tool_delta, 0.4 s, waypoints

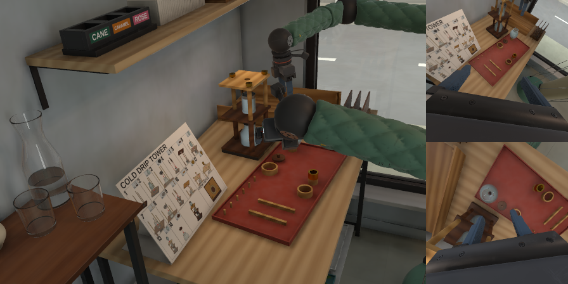R 231 629 1483, 12 99 3, 26 0 -97, 56. L 129 496 891, -2 64 77, 100 0 3, 110. Camera 927, -4 49 87, 100 9 0

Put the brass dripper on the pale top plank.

R501569555509508447500 L500500500
